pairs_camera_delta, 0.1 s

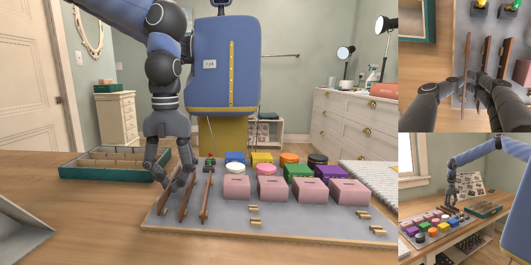R -70 118 527, 3 97 25, 99 1 -13, 0, tips 0 -11 177, 15 11 178, -15 11 178. Base. Camera 1059, -2 -97 -26

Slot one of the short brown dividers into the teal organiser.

position x=-2 y=-27 z=-6 thumb thumb_x=+0 thumb_y=+21 thumb_z=-10 index index_x=+0 index_y=-15 index_z=-7 middle middle_x=+0 middle_y=-16 middle_z=-7 | base forward=+0 left=+0 turn_left=+0.0
